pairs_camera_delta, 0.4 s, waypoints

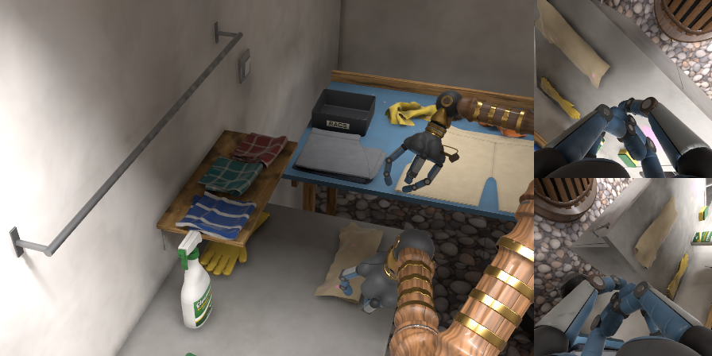R 413 30 1991, -46 88 10, -88 -47 10, 31, tips 0 -4 174, -25 0 112, 0 47 179, 17 0 145. L 239 291 1577, -21 52 83, 88 47 -8, 29, tips 0 2 173, -26 0 110, 0 -47 179, 17 0 141. Base. Camera 2206, -1 -81 -59

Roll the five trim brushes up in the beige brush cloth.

R: position x=+7 y=-5 z=-7 rotation rx=+1.1 ry=+0.1 rz=-0.1 grip=+18 thumb thumb_x=+0 thumb_y=-32 thumb_z=+5 index index_x=+59 index_y=+0 index_z=+66 middle middle_x=+0 middle_y=-9 middle_z=+0 ring ring_x=-53 ring_y=+0 ring_z=+32 | L: position x=+3 y=+0 z=-7 rotation rx=-0.6 ry=+0.0 rz=+0.0 grip=+19 thumb thumb_x=+0 thumb_y=+33 thumb_z=+6 index index_x=+54 index_y=+0 index_z=+65 middle middle_x=+0 middle_y=+10 middle_z=+0 ring ring_x=-49 ring_y=+0 ring_z=+36 | base forward=+0 left=+0 turn_left=+0.0
